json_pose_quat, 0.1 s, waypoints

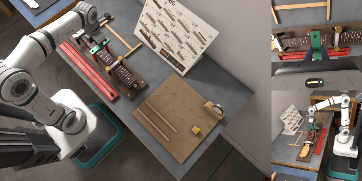R 446 127 150, 0 -1 -100, 0 -100 1, 27. Camera 251 -363 891, 20 23 -95, 72 -70 -2
{"arm": {"position": [0.446, 0.127, 0.150], "rotation": [0.003, 1.000, -0.002, 0.001], "gripper": 0.027}}

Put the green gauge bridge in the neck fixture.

{"arm": {"position": [0.448, 0.153, 0.142], "rotation": [-0.001, 1.000, -0.002, 0.001], "gripper": 0.000}}
